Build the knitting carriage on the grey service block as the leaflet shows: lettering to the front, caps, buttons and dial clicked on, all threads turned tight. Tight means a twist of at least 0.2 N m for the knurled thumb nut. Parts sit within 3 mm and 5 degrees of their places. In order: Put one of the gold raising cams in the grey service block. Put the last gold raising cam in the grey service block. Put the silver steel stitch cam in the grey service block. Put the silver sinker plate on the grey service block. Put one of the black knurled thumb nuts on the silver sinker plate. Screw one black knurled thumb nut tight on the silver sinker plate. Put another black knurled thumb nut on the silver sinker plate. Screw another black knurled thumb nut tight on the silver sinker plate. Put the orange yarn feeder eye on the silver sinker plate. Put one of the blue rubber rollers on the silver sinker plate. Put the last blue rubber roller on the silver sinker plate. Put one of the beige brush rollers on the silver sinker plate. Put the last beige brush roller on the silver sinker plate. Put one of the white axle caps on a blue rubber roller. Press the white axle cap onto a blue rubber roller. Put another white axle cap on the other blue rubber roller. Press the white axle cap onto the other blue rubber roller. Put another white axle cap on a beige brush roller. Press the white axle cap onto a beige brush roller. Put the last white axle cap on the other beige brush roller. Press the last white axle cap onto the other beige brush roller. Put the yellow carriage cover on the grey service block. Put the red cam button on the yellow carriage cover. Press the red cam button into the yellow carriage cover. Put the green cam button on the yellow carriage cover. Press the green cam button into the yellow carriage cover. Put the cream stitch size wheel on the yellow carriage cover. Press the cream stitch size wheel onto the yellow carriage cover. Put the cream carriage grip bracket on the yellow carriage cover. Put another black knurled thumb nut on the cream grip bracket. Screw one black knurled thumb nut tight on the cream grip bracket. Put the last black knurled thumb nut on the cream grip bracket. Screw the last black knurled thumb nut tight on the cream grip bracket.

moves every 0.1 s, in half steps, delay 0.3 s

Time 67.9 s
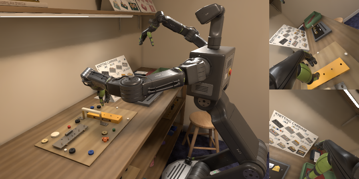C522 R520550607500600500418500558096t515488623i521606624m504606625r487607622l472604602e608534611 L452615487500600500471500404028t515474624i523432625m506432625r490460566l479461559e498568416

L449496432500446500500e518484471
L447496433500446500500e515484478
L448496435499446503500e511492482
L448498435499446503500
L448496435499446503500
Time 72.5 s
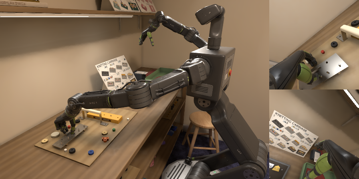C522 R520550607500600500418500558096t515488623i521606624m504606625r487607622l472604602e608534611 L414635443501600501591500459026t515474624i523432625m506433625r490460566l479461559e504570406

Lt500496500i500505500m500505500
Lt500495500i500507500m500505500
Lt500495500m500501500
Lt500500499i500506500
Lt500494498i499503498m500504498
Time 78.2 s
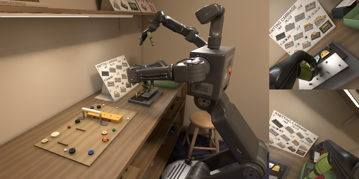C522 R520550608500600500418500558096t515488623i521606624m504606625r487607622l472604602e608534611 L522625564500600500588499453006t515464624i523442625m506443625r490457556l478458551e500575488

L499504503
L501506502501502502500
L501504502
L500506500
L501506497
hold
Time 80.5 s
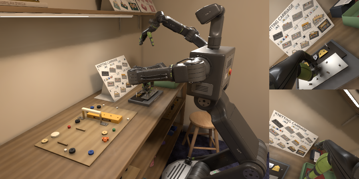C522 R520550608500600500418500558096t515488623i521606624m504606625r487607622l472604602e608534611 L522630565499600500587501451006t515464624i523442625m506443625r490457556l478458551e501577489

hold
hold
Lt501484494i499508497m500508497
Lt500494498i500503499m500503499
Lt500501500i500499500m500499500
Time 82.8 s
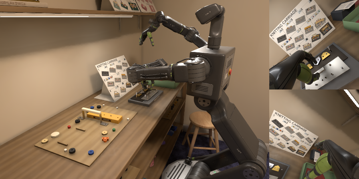C522 R520550608500600500418500558096t515488623i521606624m504606625r487607622l472604602e608534611 L522621564499600501587502451033t515477624i524429626m506429626r490460566l479461559e500574489

L393498440500516500500e470490393
L395496444502516499500
L397498443500514500500
L395498444500514500500
L395500444500516500500
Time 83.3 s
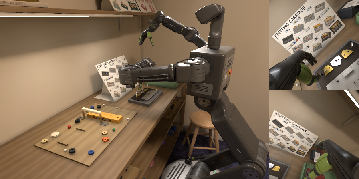C522 R520550607500600500418500558096t515488623i521606624m504606625r487607622l472604602e608534611 L497618552499600501580501441037t515479624i524427626m506427626r490460566l479461560e491569467

L395500444500516500500e503490432
L395498444501514502500
L396496446501514502500
L395498444500514500500
L395498444500514500500
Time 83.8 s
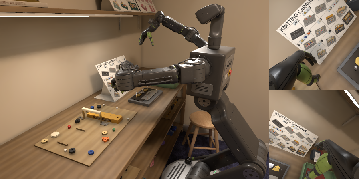C522 R520549607500600500418500558096t515488623i521606624m504606625r487607622l472604602e608534611 L468617537500600501571501429037t515479624i524427626m506427626r490460566l479461560e490567444

L401502445501514502500
L426522459501512502500
L456542474501508502500
L482554489
L495552496e500516509
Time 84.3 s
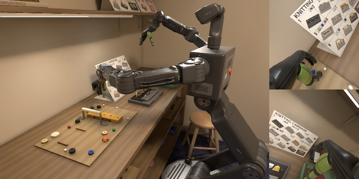C522 R520550607500600500418500558096t515488623i521606624m504606625r487607622l472604602e608534611 L441618523501600502561501421037t515479624i524427626m506427626r490460566l479461560e491567436

L502532499
hold
hold
hold
hold
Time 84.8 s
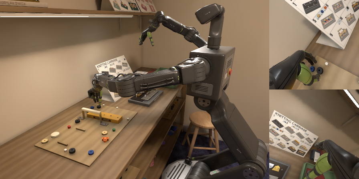C522 R520550607500600500418500558096t515488623i521606624m504606625r487607622l472604602e608534611 L436630521500600502559501419037t515479624i524427626m506427626r490460566l479461560e492572437

hold
hold
L505496502
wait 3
L503508498
L504518500498502501500
L504524500
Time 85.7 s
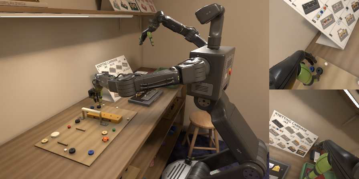C522 R520550607500600500418500558096t515488623i521606624m504606625r487607622l472604602e608534611 L437630521500600502559501419037t515479624i524427626m506427626r490460566l479461560e492572437

L504522500
L503520498
L502518499
L503512501
L503508501
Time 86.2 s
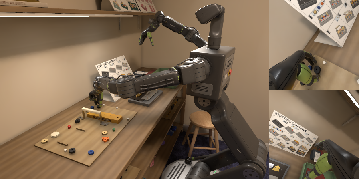C522 R520550607500600500418500558096t515488623i521606624m504606625r487607622l472604602e608534611 L437635521500600501558501419037t515479624i524427626m506427626r490460566l479461560e492574438

L502504499
hold
hold
Lt501499500
hold
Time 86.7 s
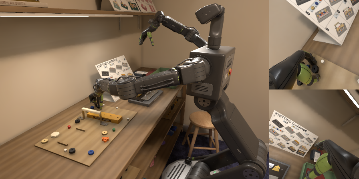C522 R520549607500600500418500558096t515488623i521606624m504606625r487607622l472604602e608534611 L437638521500600501558501419038t515480624i524427626m506427626r490460566l479461560e492576438

L503500498
L503498498
Lm500501499
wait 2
Lt500495500i500506500m500504500
hold
Li500506500m500504501
Lt500495500i500506500m500504501
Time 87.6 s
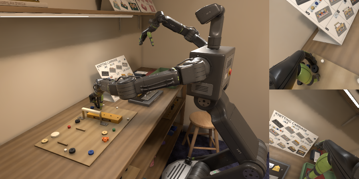C522 R520550607500600500418500558096t515488623i521606624m504606625r487607622l472604602e608534611 L437638521500600501558501419036t515479624i524427626m506428625r490460566l479461560e492575438

Li500506500m500505500
Lt500495500i500506500m500506500
Lt500495500i500506500m500506500
Lt500498500i500502500m500501500
Lt500492498i499503499m500502498l500500499
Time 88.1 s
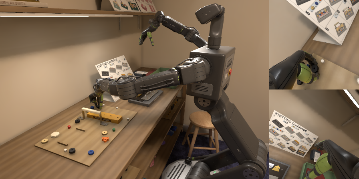C522 R520549607500600500418500558096t515488623i521606624m504606625r487607622l472604602e608534611 L437638521500600501558501419023t515474625i524436626m506434626r490460566l479461560e492575438

Lt501486496i499505498m500504497r500500497l501500497
Lt501483495i499507497m500507497
Lr500500497l501499497
Li498508497m499509497r500500497l501499497
Lt501488497i498507498m499508497r500500497
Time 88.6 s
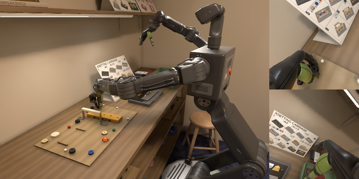C522 R520550607500600500418500558096t515488623i521606624m504606625r487607622l472604602e608534611 L437638521500600501558501419020t515472625i524439626m506436625r490460565l479461559e492575438

Lt501490498i499505499m500507498r500500497l500500498
Lm500506498r500500497l500500498
Ll500500498
L502478499t501488497i499506498r500499498l500499498
L503442501
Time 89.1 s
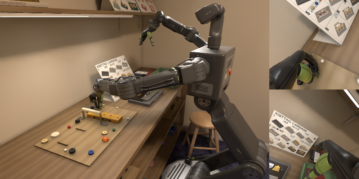C522 R520550607500600500418500558096t515488623i521606624m504606625r487607622l472604602e608534611 L437638521500600501558501419018t515471624i524440625m506436625r491460560l479460554e492575438

L509412504500496500500
L524406510500488500500t501489497r499499499l500499499
L548424521500474500500
L579460534499460498500t502487496m500507497r499499499
L600484543499450498500t502486496i498506498m500508497r500499499
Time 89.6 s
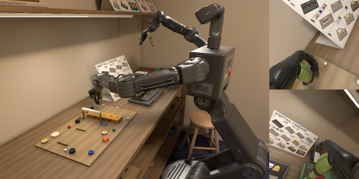C522 R520550607500600500418500558096t515488623i521606624m504606625r487607622l472604602e608534611 L438625521500600501560501420019t515472625i524440625m506436626r491459558l479459552e492569435

L603494545500446500500t502485496i498507498
L601496545500446500500r500498499
L601498545500446500500t501485496
L601498545500446500500e497508598
L602500544499444498500e503504608
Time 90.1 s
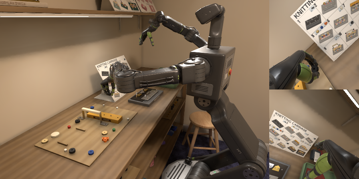C522 R520549607500600500418500558096t515488623i521606624m504606625r487607622l472604602e608534611 L458617529500600501585501447018t515472624i524440626m506437625r490458556l478459551e491567439

L602500544499444498500
L604500543499446498500e524504624
L604500543499446498500e531486620
L601498542499444498500e541470623
L599502541499446498500e550466614
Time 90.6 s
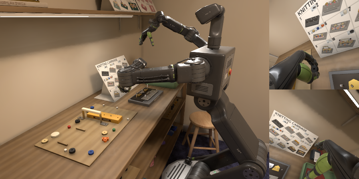C522 R520550607500600500418500558096t515488623i521606624m504606625r487607622l472604602e608534611 L485617541499600502600501496018t515472624i524440626m506436625r490457556l478459551e491570465

L595508539499448498500e558462608
L573522528499460498500e550466582
L536544512499480498500e532484544
L510540501e513492520
L500522496e507500508
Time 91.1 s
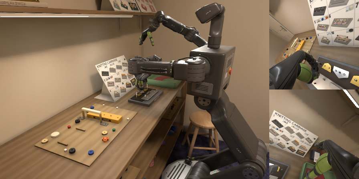C522 R520549608500600500418500558096t515488623i521606624m504606625r487607622l472604602e608534611 L512618553498600501589501545018t515472624i524440626m506436625r490457556l478459551e503562496

L501504497t500487497i499507498
Lt500489497i499505498m500506498
hold
L501500497
L497506495
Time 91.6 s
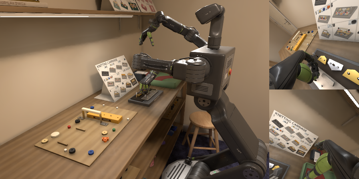C522 R520550607500600500418500558096t515488623i521606624m504606625r487607622l472604602e608534611 L516626554499600501585501553018t515472624i524440626m506437625r490457556l478459551e507560501

L496510493
L499512494
L501508497
hold
hold
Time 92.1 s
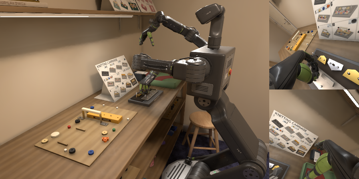C522 R520550608500600500418500558096t515488623i521606624m504606625r487607622l472604602e608534611 L516628554499600501585501552019t515472624i524440625m506436625r490457556l478459551e507561501

L501498497
hold
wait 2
L500500496
hold
L500498496
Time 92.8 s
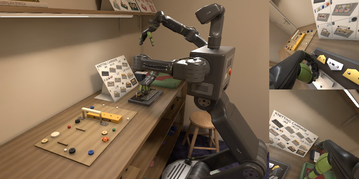C522 R520550608500600500418500558096t515488623i521606624m504606625r487607622l472604602e608534611 L516629554499600501585500552019t515472624i524440625m506436625r490457556l478459551e507562501

hold
hold
L501500497
L501504497
L501506497
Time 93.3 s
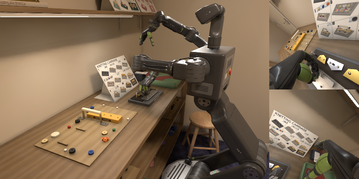C522 R520550608500600500418500558096t515488623i521606624m504606625r487607622l472604602e608534611 L516629554499600501585500552019t515472624i524440625m506436625r490457556l478459551e507562501

L499506498
hold
L500500496
Lt502486496m499507497
Lt502488497m499506498
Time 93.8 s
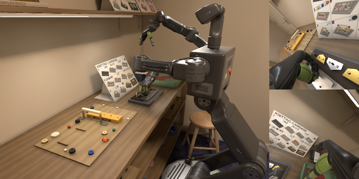C522 R520550608500600500418500558096t515488623i521606624m504606625r487607622l472604602e608534611 L516631554499600501585500553019t515472624i524440625m506437625r490457556l478459551e507563501

Lt502486497i499505499m500507498
L501500497t502485496i499506498m500507497
L501502497t501484496
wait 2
L502500495499548498500
L503500494499594498500e471462461
L503500494499612498500
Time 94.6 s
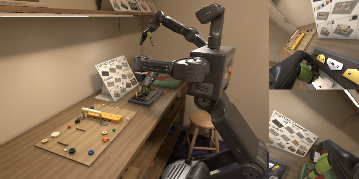C522 R520550608500600500418500558096t515488623i521606624m504606625r487607622l472604602e608534611 L516631554499600501585500552018t515472624i524441625m506437625r490457556l478459551e507563501

L502500492499614498500
L501500493500614500500e462468423
L500500491500614500500
L500500491500612500500t497485496i499508498e469476412
L500500491502606499500e477476421
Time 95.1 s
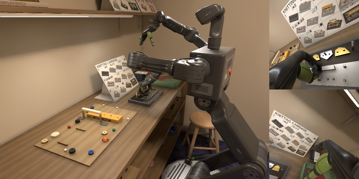C522 R521550608500600500418500558096t515488623i521606624m504606625r487607622l472604602e608534610 L516631554500600500598500480018t517472625i524439625m506437625r490457556l478459551e500556490

L500498491502568499500e488484450
Lt496486496m500508497
L496500493500504500500
hold
L496500493
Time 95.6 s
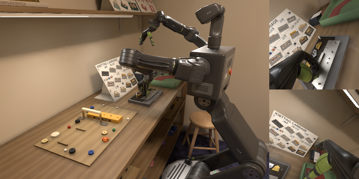C522 R520549608500600500418500558096t515488623i521606624m504606625r487607622l472604602e608534611 L516631554500600500544500410018t518470624i525438626m506436625r490457556l478459551e493549471

Lt497490497i498507498m500507498
Lt499497499i499502499m500502499
Lt500501500i500499500m500499500
Lt500503500i500497500m500497500
Lt500505500i500496500m500495500
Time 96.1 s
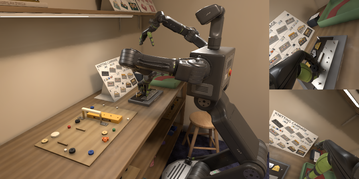C522 R521550608500600500418500558096t515488623i521606624m504606625r487607622l472604602e608534610 L517631554500600500542500409018t517470624i525438626m506436625r490457556l478459551e493549470

Lt498506500i499493499m500495500r500502504l500500503
Lt498503500i499494499m500498500r500501503l500501503
Li498496499r500502507l501502506
L502498499500492500500t499499500i499500500r500501504
L503496501500454500500i500502500r500500504l500500503
